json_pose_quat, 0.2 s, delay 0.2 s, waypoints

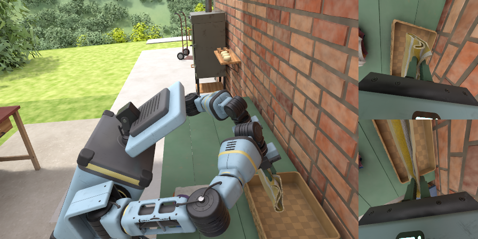R 634 -95 1079, 44 -1 -90, 90 0 44, 11. L 631 110 1083, 44 1 -90, 90 1 44, 10. Base. Camera 347 -851 1717, -3 89 -45, 100 -1 -9
{"right": {"position": [0.634, -0.095, 1.079], "rotation": [0.162, 0.690, 0.688, 0.157], "gripper": 0.011}, "left": {"position": [0.631, 0.110, 1.083], "rotation": [0.155, 0.683, 0.695, 0.163], "gripper": 0.010}, "base": [0.000, 0.000, 0.000]}

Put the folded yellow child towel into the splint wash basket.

{"right": {"position": [0.634, -0.094, 1.079], "rotation": [0.163, 0.689, 0.688, 0.157], "gripper": 0.007}, "left": {"position": [0.630, 0.112, 1.083], "rotation": [0.156, 0.683, 0.695, 0.164], "gripper": 0.005}, "base": [0.000, -0.008, 0.000]}
